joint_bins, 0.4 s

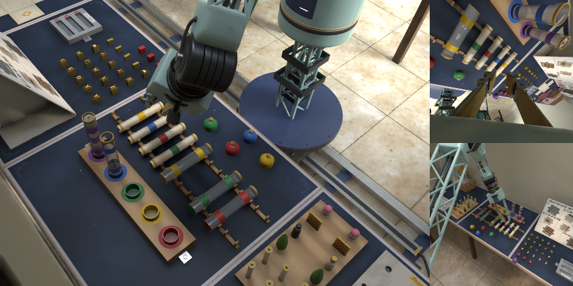R joints -21 56 89 -36 58 16, 816 122 136, -7 -56 -82, 54 -72 44, 33. Torso joints 224. Base. Camera 1202 711 896, -43 -43 -79, -75 66 5

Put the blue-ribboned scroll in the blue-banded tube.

157 108 175 186 48 136 47 128 128 128 128
